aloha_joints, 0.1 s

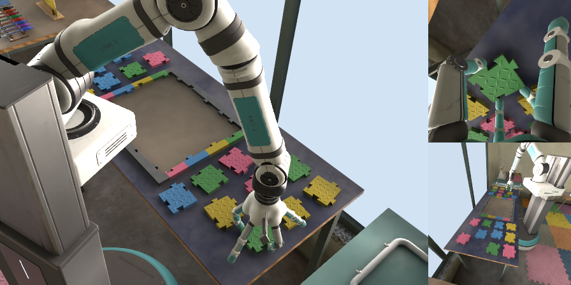R joints 71 45 113 4 21 -135, 240 -440 22, 0 0 -100, 50 87 0, 85, tips 0 -50 146, 108 -35 133, 30 41 146, -30 41 146, -109 -35 133. Torso joints 732. Base. Camera -363 -617 938, 63 34 -70, 50 -86 3
[1.243, 0.791, 1.975, 0.074, 0.363, -2.358, 0.54, 0.000, -0.050, 0.146, 0.108, -0.035, 0.133, 0.030, 0.041, 0.146, -0.030, 0.041, 0.146, -0.109, -0.035, 0.133, 0.732, 0.000, 0.000, 0.000]

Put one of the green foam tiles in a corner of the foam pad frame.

[1.238, 0.737, 2.003, 0.071, 0.389, -2.349, 0.52, 0.000, -0.049, 0.147, 0.110, -0.035, 0.132, 0.029, 0.040, 0.146, -0.029, 0.040, 0.146, -0.108, -0.035, 0.133, 0.732, 0.000, 0.000, 0.000]
